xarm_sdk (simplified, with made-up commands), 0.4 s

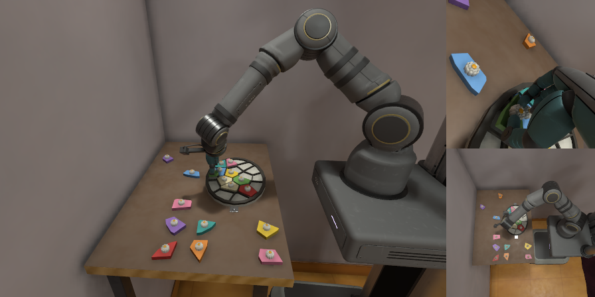R 481 -100 881, 0 0 -100, 5 -100 0, 7, tips 15 25 91, 15 51 92, 5 37 58. Base. Camera 383 513 1289, 9 -88 -47, -99 -10 -1
arm.set_servo_cartesian([481.5, -100.4, 880.9, -179.8, -0.2, 2.6])
arm.set_gripper_position(71)
arm.move_thumb(15.2, 24.7, 90.5)
arm.move_index(14.9, 50.9, 92.1)
arm.move_middle(5.2, 37.0, 57.6)
base.move(0.0, 0.0, 0.0)

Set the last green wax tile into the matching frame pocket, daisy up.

arm.set_servo_cartesian([482.2, -101.3, 874.1, -180.4, 0.5, 3.1])
arm.set_gripper_position(42)
arm.move_thumb(15.3, 26.2, 89.7)
arm.move_index(15.1, 48.5, 91.1)
arm.move_middle(5.2, 37.2, 57.7)
base.move(0.1, -0.2, 0.0)
